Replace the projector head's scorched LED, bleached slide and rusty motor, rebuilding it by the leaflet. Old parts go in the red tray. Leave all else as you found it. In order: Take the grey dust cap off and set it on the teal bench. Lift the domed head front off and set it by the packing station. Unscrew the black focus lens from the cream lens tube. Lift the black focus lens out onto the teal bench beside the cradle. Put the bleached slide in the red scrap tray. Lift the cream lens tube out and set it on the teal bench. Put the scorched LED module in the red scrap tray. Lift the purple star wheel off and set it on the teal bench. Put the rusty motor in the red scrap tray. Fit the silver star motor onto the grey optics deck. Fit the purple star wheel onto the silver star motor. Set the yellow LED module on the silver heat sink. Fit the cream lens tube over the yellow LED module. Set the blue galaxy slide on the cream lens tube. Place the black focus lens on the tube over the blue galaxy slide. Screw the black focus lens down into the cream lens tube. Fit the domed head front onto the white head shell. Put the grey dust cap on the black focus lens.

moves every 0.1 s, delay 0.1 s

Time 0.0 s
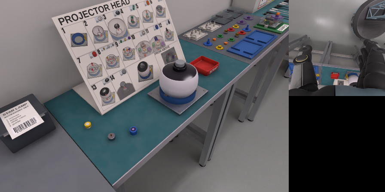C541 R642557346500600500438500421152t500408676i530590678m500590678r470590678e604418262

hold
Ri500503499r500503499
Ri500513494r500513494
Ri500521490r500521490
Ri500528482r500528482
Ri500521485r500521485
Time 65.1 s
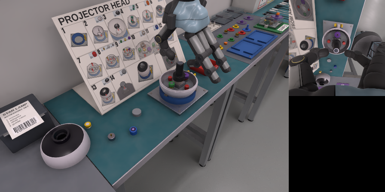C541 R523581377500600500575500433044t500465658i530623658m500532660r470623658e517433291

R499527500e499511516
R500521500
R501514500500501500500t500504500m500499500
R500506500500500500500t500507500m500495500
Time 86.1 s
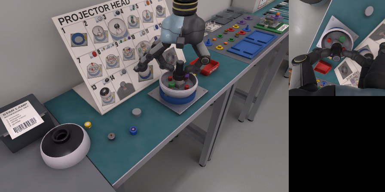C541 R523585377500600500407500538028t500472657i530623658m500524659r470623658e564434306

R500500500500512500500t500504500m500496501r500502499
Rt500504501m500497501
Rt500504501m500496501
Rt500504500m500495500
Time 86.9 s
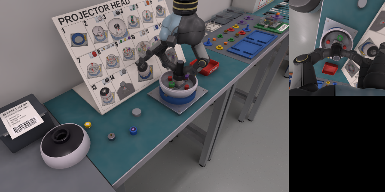C541 R522585377500600500411500545019t500476658i530623658m500519660r470624658e562434305

R500500499500471499500t500504498i500493506r500491507
R500500499500459499500t500505498i500492506m500493497r500492507
R499499499499451500500i500492506r500492506e525507507
R500499500499449500500i500492506r500492505
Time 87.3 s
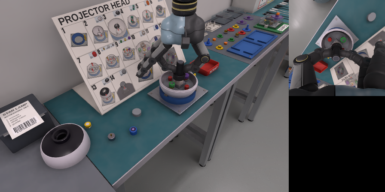C541 R522585377501600500400501494018t500477657i530614666m500518659r470614666e569436307

R501500500500448500500i500492505m500493497r500492505
R500500499500448500500i500492505r500493504
R500500499499449500500r500492505
R500500499499449500500i500494503r500492504e528514508
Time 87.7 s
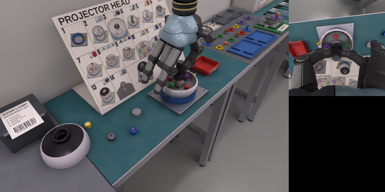C541 R523585376501600500431501428017t500477657i530605671m500518659r470605671e579439310

R500500500500448500500
R501500499500449500500i500495502
R500500499499450500500i500495502r500496502
R500500499499454500500i500495502r500496502
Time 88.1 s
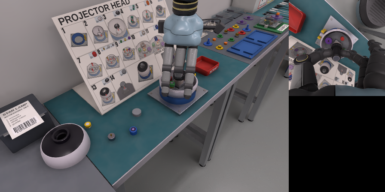C541 R523585376501600500496500400017t500477657i530599674m500518659r470598675e589445313

R500500500500462500500
R500500500500473501500
R500498500500486500500
R501498500
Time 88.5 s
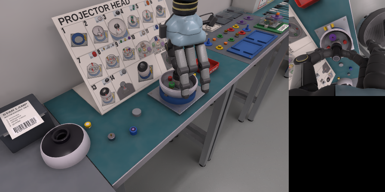C541 R523585376500600500537500407017t500477657i530596676m500518659r470595676e595449315

R499498500500500500500
hold
hold
hold
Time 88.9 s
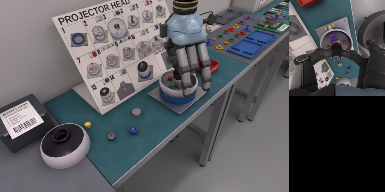C541 R523585376500600500537500407017t500477657i530596676m500518659r470595676e595448314

R500496499
R500492499e504498497
R499487498
R497486496
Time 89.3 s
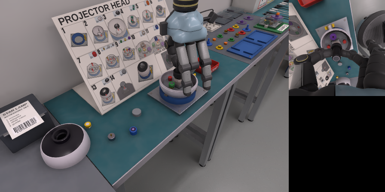C541 R523582376500600500537500407017t500477657i530596676m500518659r470595676e595448314

R491489486500498500500
R484493475500497500500
R478502465500495500500
R476511461499494500500
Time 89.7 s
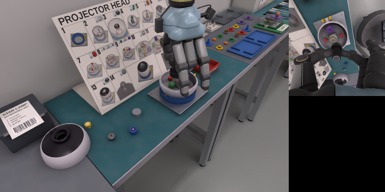C541 R517579367500600501540501409017t500477657i530596676m500518659r470595676e593443310

R477523462499494500500
R480531467500495500500
R485537476500495500500e487513517
R491536486500495500500
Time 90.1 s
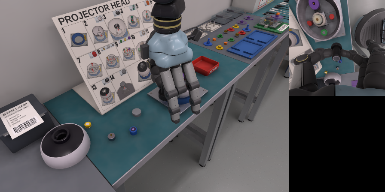C541 R510589354500600501547500412017t500477657i530596676m500518659r470595676e587443311

R497528494499496501500
R499518497
R500508499500499500500
R500503500
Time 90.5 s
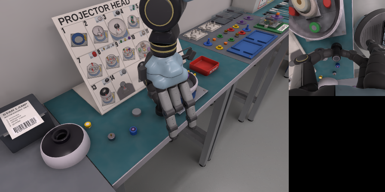C541 R508600352500600500551500414017t500477657i530596676m500518659r470595676e584449318

hold
hold
hold
hold
R500505500
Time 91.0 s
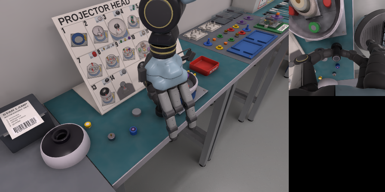C541 R508600352500600500551500414017t500477657i530596676m500518659r470595676e584449318

R500509500
R500511500
R500508500t500503499i500499501m500494498
Rt500501499i500499500m500498499
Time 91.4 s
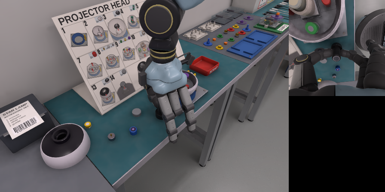C541 R508603352500600500551500414017t500477657i530596676m500518659r470595676e583451320

Rt500499500i500500499m500501500
Ri500501500
Rt500499500i500501500m500501500
Rt500499500m500501500
Rt500496500m500503500
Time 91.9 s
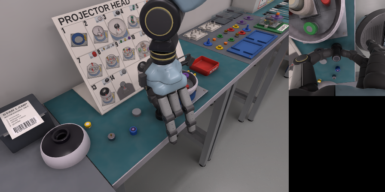C541 R508604352500600500551500414020t500476657i530596676m500520660r470595676e582451320

Rt500494500i500509495m500506500r500510495
Rt500495500i500517490r500517491
Rt500498500i500520488r500519489
Ri500519487r500516489
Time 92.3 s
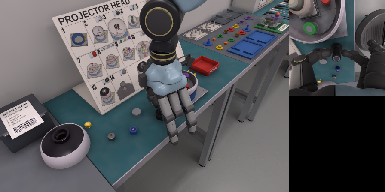C541 R508604352500600500551500414030t500471657i530606670m500525660r470607671e582451320

Rt500501501r500512491
Ri500509493r500510491
Rr500507494
hold
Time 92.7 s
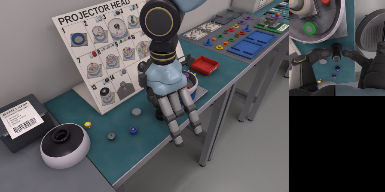C541 R508604352500600500551500414031t500472658i530623658m500526660r470621660e582451320

Ri500501499
Rr500501499
R500499500
R500494500
R500487500t500502500m500499500
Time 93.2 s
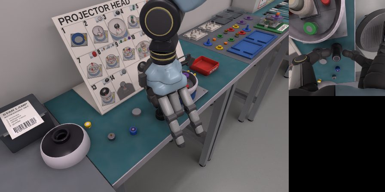C541 R508603352500600500551500414030t500472658i530625657m500526660r470624657e583451320

R500477500t500501500
R501470502t500502499i500498502m500497499r500499501
R506468510t500501500i500500499m500499500r500501500
R512471521t500500499i500500499
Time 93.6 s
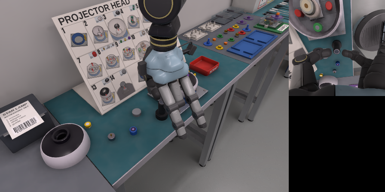C541 R508594352500600500551500414028t500473658i530624657m500524659r470624657e584446316

R520475533t500501499i500499500m500498499r500499501e524501494
R525479540t500501500i500501499m500499500r500499501e525507498
R526484541t500500501i500501500
R523490538t500502500i500500501m500497500r500501499
